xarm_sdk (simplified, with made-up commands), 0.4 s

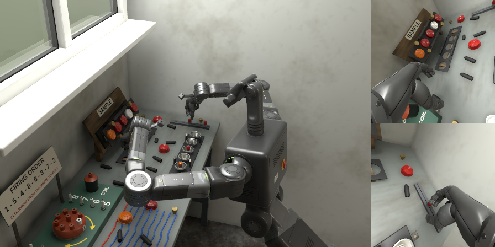R 529 -395 97, 1 1 -100, 73 -69 0, 29, tips 15 25 124, 24 69 126, 6 69 126, -10 40 66, -21 39 60. L 540 121 155, 0 0 -100, -87 50 0, 74, tips 15 -2 124, 24 -91 125, 6 -91 125, -10 -40 66, -21 -39 60. Base. Camera -294 1261 1132, 39 -77 -51, -88 -47 2
right.set_servo_cartesian([529.0, -395.1, 96.5, 179.8, -0.7, 46.6])
right.set_gripper_position(256)
right.move_thumb(15.2, 25.1, 124.2)
right.move_index(23.6, 69.5, 125.9)
right.move_middle(5.7, 68.6, 125.7)
right.move_ring(-9.8, 40.4, 66.0)
right.move_little(-21.1, 39.3, 59.7)
left.set_servo_cartesian([540.0, 121.0, 155.3, -180.0, 0.1, -120.1])
left.set_gripper_position(657)
left.move_thumb(15.2, -1.8, 124.3)
left.move_index(24.0, -91.3, 125.5)
left.move_middle(6.1, -90.9, 125.2)
left.move_ring(-9.8, -39.9, 66.1)
left.move_little(-20.9, -38.7, 59.8)
base.move(0.0, 0.0, 0.0)

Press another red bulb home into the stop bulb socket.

right.set_servo_cartesian([553.5, -436.4, 76.0, 179.8, 0.2, 30.0])
right.set_gripper_position(252)
right.move_thumb(15.2, 25.2, 124.2)
right.move_index(24.2, 69.5, 125.9)
right.move_middle(5.6, 68.7, 125.7)
right.move_ring(-9.9, 40.1, 65.6)
right.move_little(-20.8, 39.3, 59.8)
left.set_servo_cartesian([539.9, 121.0, 154.1, -180.0, 0.0, -120.1])
left.set_gripper_position(660)
left.move_thumb(15.3, -1.9, 124.3)
left.move_index(24.0, -91.5, 125.5)
left.move_middle(6.1, -91.1, 125.2)
left.move_ring(-9.9, -40.0, 66.0)
left.move_little(-20.6, -38.6, 59.8)
base.move(-0.1, 0.1, 0.0)
